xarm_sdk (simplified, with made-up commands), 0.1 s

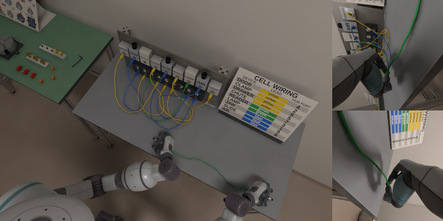R 614 -656 38, 4 -79 -62, 100 -2 8, 0, tips 24 44 133, 27 74 135, 9 54 83. L 619 -1 39, 9 79 -61, -100 6 -7, 0, tips 24 -43 133, 27 -73 136, 9 -54 82. Base. Camera 300 -236 1279, 37 20 -91, 46 -89 0
right.set_servo_cartesian([613.7, -655.7, 38.1, 172.4, 51.6, 83.1])
right.set_gripper_position(0)
right.move_thumb(23.9, 43.7, 132.8)
right.move_index(26.9, 73.8, 135.2)
right.move_middle(8.7, 54.3, 82.7)
left.set_servo_cartesian([618.7, -0.7, 39.3, -173.5, 52.3, -88.5])
left.set_gripper_position(0)
left.move_thumb(23.7, -43.4, 133.0)
left.move_index(26.9, -73.4, 135.5)
left.move_middle(9.0, -54.0, 82.0)
base.move(0.0, 0.0, 0.0)

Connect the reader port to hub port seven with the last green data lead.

right.set_servo_cartesian([613.6, -652.6, 45.3, 172.6, 51.5, 83.1])
right.move_thumb(24.9, 48.7, 130.7)
right.move_index(27.7, 68.8, 133.0)
right.move_middle(8.7, 54.3, 80.0)
left.set_servo_cartesian([618.7, -3.4, 46.4, -173.7, 52.4, -88.6])
left.move_thumb(24.6, -48.1, 130.9)
left.move_index(27.6, -67.8, 132.6)
left.move_middle(9.0, -55.0, 79.5)
base.move(0.2, 0.0, 0.0)
